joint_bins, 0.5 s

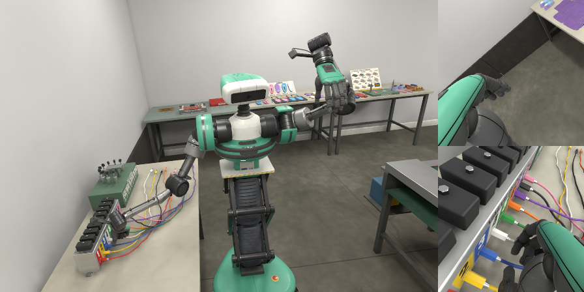R joints 18 28 39 64 -24 -103 133, 261 -692 875, 13 -30 -94, -99 -5 -12, 8, tips 18 31 106, 18 66 108, 6 43 74, -10 40 66, -22 39 60. L joints 128 45 -65 87 88 -115 41, 407 222 1500, 0 0 -100, -100 0 0, 96, tips 15 12 123, 21 -106 124, 4 -106 125, -13 -107 122, -28 -104 102. Torso joints 371. Base. Camera 1262 -183 1766, -91 3 -40, 7 99 -9

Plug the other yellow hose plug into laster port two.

81 109 109 239 147 106 64 20 128 128 128 129 126 128 128 128 128 128 128 128 128 128 128 128 128 128 128 128 128 128 255 128 128 128 128 128 128 128 128 128 128 128 128 128 128 128 128 128 128 128
